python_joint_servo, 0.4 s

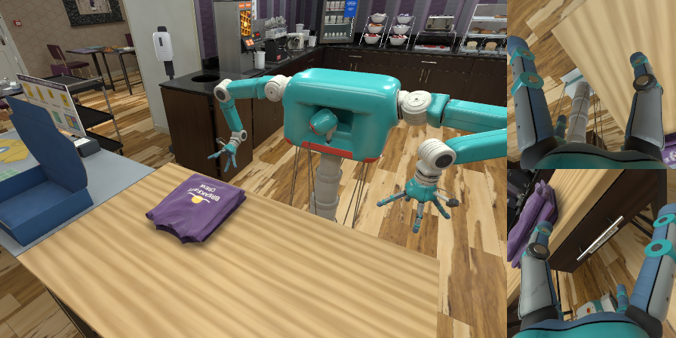R joints -5 84 -98 94 -87 -77 -9, 123 -571 791, 89 -2 -45, -45 3 -89, 126, tips 0 -73 123, 97 0 108, 0 73 123, -95 0 110. L joints 54 89 -58 133 -91 80 71, 326 348 1000, 0 -1 -100, 97 23 0, 126, tips 0 73 123, 95 0 110, 0 -72 123, -96 0 109. Torso joints 509. Base. Camera 1112 254 1590, -71 -44 -55, -51 86 -2
right.servo_j([-0.094, 1.469, -1.715, 1.647, -1.522, -1.348, -0.165])
right.gripper.move(0.126)
right.move_thumb(0.000, -0.073, 0.123)
right.move_index(0.097, 0.000, 0.108)
right.move_middle(0.000, 0.073, 0.123)
right.move_ring(-0.095, 0.000, 0.110)
left.servo_j([0.940, 1.546, -1.013, 2.313, -1.587, 1.399, 1.233])
left.gripper.move(0.126)
left.move_thumb(0.000, 0.073, 0.123)
left.move_index(0.095, 0.000, 0.110)
left.move_middle(0.000, -0.072, 0.123)
left.move_ring(-0.096, 0.000, 0.109)
torso.move(0.509)
base.move(0.000, 0.000, 0.000)

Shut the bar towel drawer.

right.servo_j([-0.092, 1.466, -1.714, 1.645, -1.521, -1.346, -0.166])
right.move_thumb(0.000, -0.074, 0.123)
right.move_middle(0.000, 0.072, 0.123)
right.move_ring(-0.096, 0.000, 0.108)
left.servo_j([0.940, 1.542, -1.014, 2.311, -1.590, 1.400, 1.234])
left.move_index(0.097, 0.000, 0.108)
left.move_ring(-0.096, 0.000, 0.108)
